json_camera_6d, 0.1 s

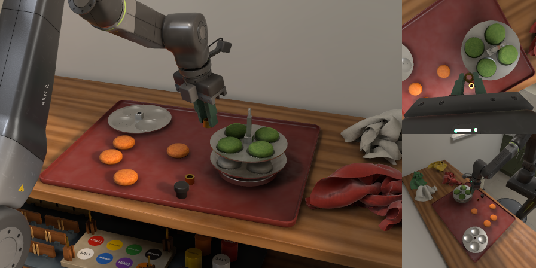R 15 -35 1249, 20 76 62, 72 32 -62, 21. Base. Camera 702, -1 -88 -47
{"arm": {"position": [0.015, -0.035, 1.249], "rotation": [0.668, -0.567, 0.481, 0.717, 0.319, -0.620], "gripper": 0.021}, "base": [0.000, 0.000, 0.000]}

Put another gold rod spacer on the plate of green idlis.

{"arm": {"position": [0.044, -0.060, 1.234], "rotation": [0.549, -0.624, 0.556, 0.817, 0.260, -0.515], "gripper": 0.000}, "base": [0.000, 0.000, 0.000]}
